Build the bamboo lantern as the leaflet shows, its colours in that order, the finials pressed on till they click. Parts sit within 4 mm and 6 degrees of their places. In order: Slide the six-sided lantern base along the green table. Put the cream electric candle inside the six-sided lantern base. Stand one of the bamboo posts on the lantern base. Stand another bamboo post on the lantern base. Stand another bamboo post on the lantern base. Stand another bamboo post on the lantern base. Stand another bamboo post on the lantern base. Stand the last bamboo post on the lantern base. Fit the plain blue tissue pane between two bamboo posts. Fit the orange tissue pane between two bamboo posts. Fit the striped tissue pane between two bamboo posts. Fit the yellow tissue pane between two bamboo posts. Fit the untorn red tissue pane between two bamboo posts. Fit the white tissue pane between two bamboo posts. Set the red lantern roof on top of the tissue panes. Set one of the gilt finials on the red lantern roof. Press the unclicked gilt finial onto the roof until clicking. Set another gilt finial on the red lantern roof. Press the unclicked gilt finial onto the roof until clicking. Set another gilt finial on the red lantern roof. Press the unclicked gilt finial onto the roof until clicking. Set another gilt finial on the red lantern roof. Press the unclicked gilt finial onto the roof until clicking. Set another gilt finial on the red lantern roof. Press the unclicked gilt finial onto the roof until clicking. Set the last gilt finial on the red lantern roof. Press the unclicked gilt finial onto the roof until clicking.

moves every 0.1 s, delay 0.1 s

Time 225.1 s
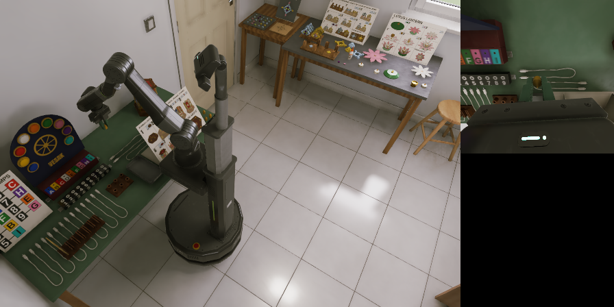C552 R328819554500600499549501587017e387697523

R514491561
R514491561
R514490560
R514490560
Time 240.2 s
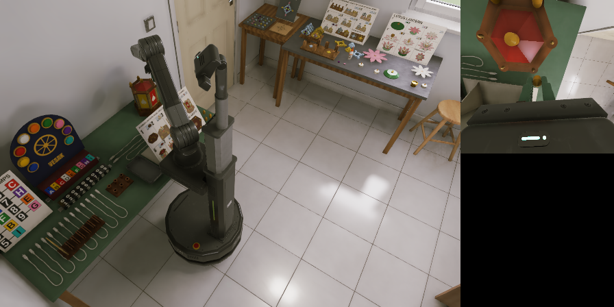C552 R386808642500600500534500594017e412702567

hold
hold
hold
hold
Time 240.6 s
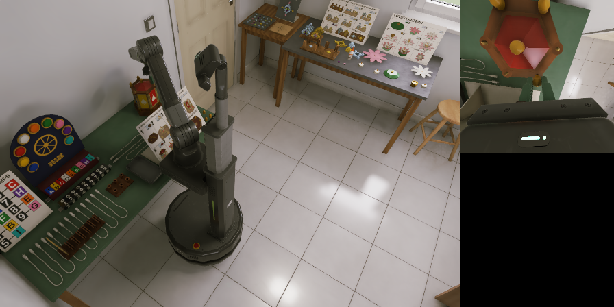C552 R384810641500600500534500594017e411703567

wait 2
R501504498
R501509498
R501510499
R500509499
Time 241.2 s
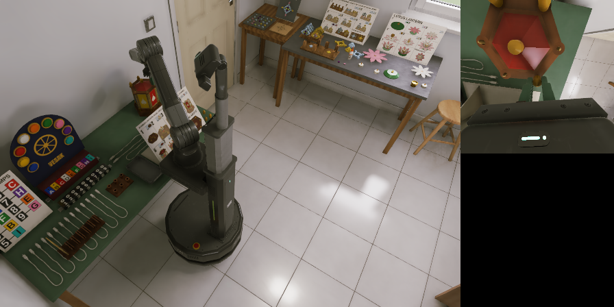C552 R384813641500600500534500594017e411703568

R500505499
hold
hold
R501499498500500500510
R500499498500500500509
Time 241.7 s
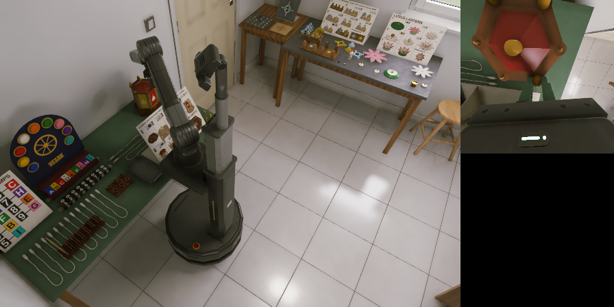C552 R384815641500600500534500594017e410705569

R500499499
hold
R500497499
R500486499
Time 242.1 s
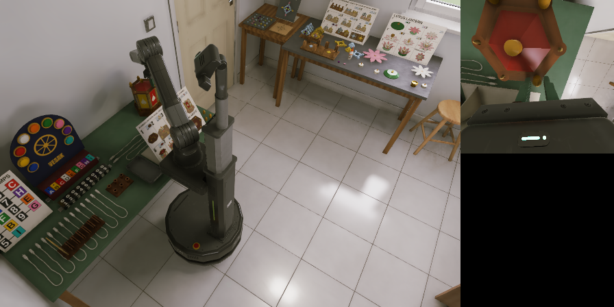C552 R384815641500600500534500594026e410705569

R500477499
R500482498
hold
hold
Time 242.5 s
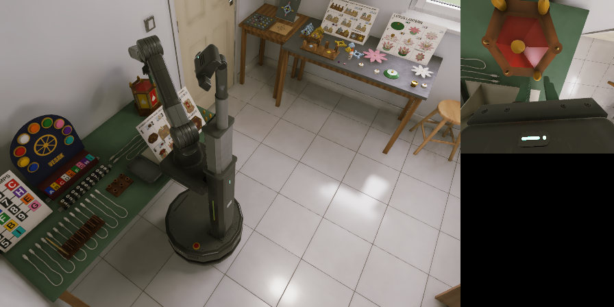C552 R384809641500600500534500594026e411702566

R500500499500500500474
hold
hold
hold
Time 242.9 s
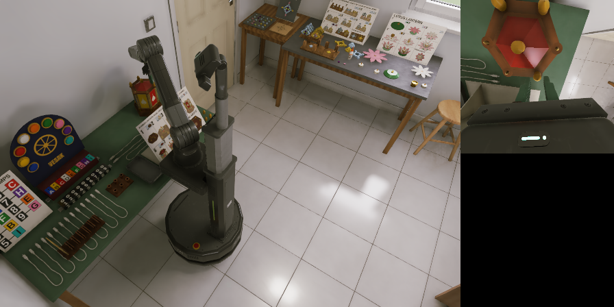C552 R384809641500600500534500594025e411702566

hold
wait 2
R501500499
R501501499
R500502498
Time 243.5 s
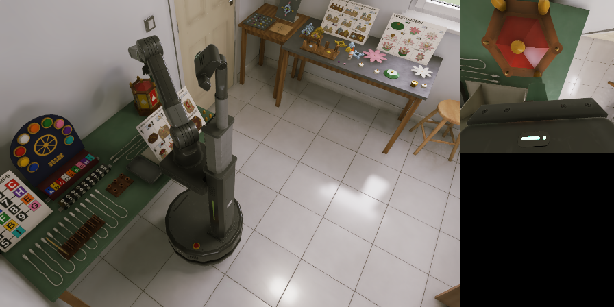C552 R384809641500600500534500594000e411702567

R500502498
hold
hold
R500502499
hold
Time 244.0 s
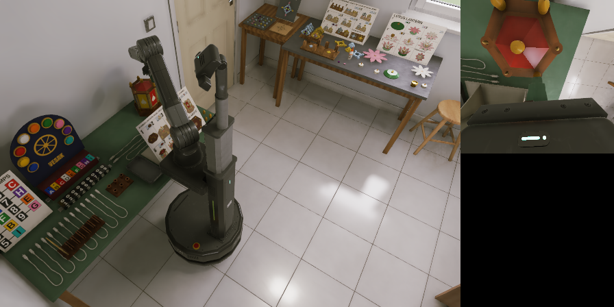C552 R384809642500600500534500594000e411703567

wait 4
R501504498
R501506498
R501508498
R500509498500500500500
R500509498
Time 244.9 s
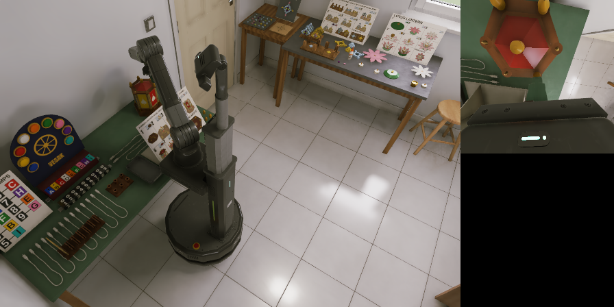C552 R384810641500600501534500594000e411703567

hold
hold
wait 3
R501500499
R502491499499499500533
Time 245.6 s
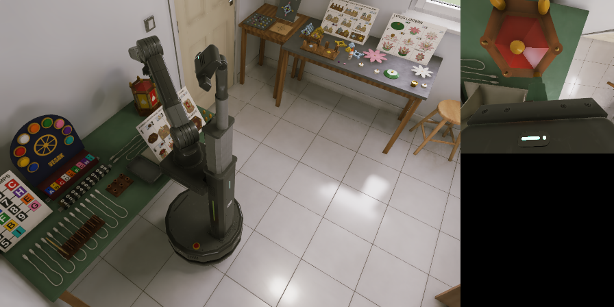C552 R384810641499600501534499594000e411703567

R511485504500498500500
R523484508501497500500
R538492513500495500500
R551501516500494500500
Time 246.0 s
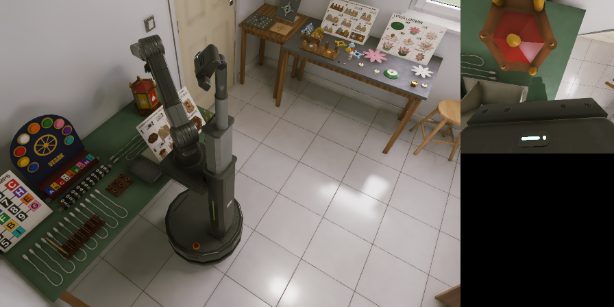C552 R391805644500600500530500595001e416701567

R558505513500494500500
R560505507500493500500
R560504499501493500500
R560504493501493499500
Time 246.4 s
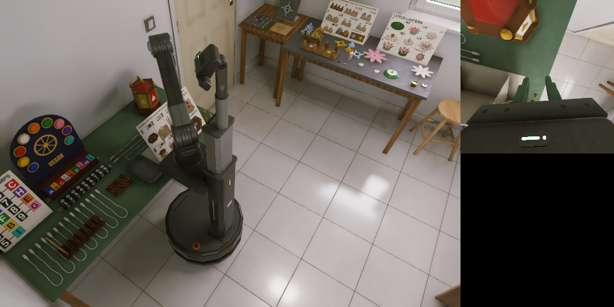C552 R413807650499600500521501598033e425700571

R559504485500493499500
R557505479500493499500
R555504473500494500500
R552504467500494500500
